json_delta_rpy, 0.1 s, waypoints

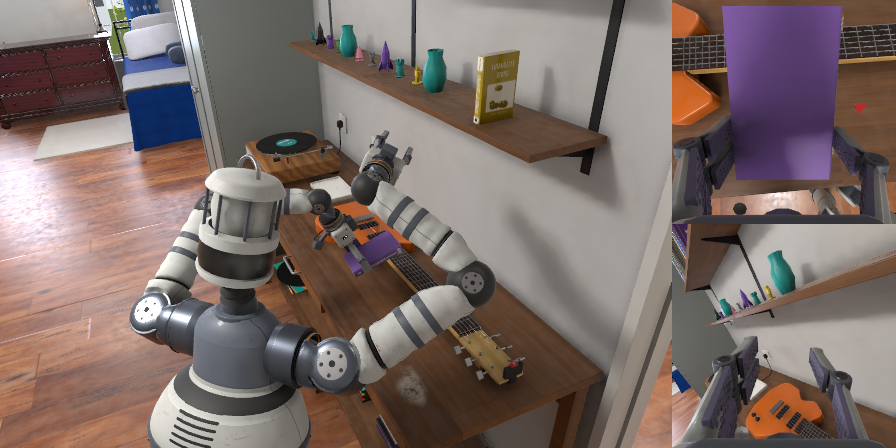R 488 -191 500, 100 6 0, 6 -92 -39, 55. L 500 -83 150, 29 -36 -89, -76 -65 1, 95. Camera -562 -521 929, 78 37 -50, 39 -92 -7

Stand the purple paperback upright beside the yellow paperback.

{"right": {"position": {"x": 0.0, "y": 34.2, "z": -43.4}, "rotation": {"roll": 6.0, "pitch": -0.9, "yaw": 12.3}}, "left": {"position": {"x": 22.9, "y": 27.1, "z": 68.3}, "rotation": {"roll": -9.8, "pitch": -7.6, "yaw": -1.0}, "grip": 0.71}}
